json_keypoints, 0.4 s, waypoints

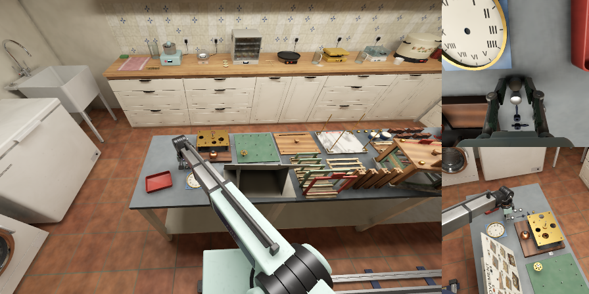R 672 364 19, 0 0 -100, 0 100 0, 37. Base. Head -2 48. Camera 34 167 900, 67 -3 -74, -4 -100 0
{"arm": {"points": [672.0, 364.3, 139.4, 672.0, 335.9, 19.4, 671.7, 392.8, 19.4]}, "base": [0.0, 0.0, 0.000], "head": [-0.043, 0.831]}

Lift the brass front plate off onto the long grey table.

{"arm": {"points": [674.3, 362.0, 219.3, 674.2, 331.0, 99.3, 673.9, 392.9, 99.3]}}
